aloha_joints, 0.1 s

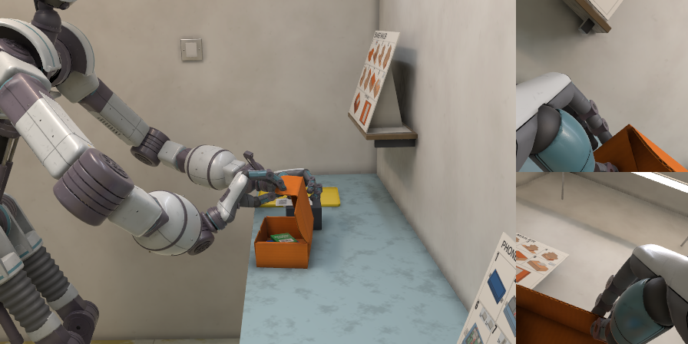R joints 75 49 -103 107 -80 -82 130, 700 -135 960, 97 20 -10, 10 2 99, 0, tips 22 48 153, 30 66 154, 5 65 153. L joints 52 36 -53 90 30 1 91, 788 8 904, 21 -96 -20, -97 -18 -17, 26, tips 22 -27 153, 31 -70 154, 6 -77 155. Torso joints 495. Base. Camera 604 -1655 1388, 3 97 -24, 100 -4 -3
[0.915, 0.628, -0.924, 1.578, 0.524, 0.025, 1.596, 0.22, 0.022, -0.027, 0.153, 0.031, -0.070, 0.154, 0.006, -0.077, 0.155, 1.311, 0.857, -1.793, 1.866, -1.404, -1.425, 2.271, 0.00, 0.022, 0.048, 0.153, 0.030, 0.066, 0.154, 0.005, 0.065, 0.153, 0.495, 0.000, 0.000, 0.000]

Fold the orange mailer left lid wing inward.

[0.986, 0.712, -1.015, 1.576, 0.552, 0.072, 1.628, 0.46, 0.022, -0.015, 0.153, 0.030, -0.093, 0.153, 0.006, -0.092, 0.154, 1.309, 0.855, -1.792, 1.863, -1.399, -1.428, 2.269, 0.00, 0.024, 0.067, 0.145, 0.029, 0.055, 0.149, 0.007, 0.052, 0.146, 0.495, 0.000, 0.000, 0.000]
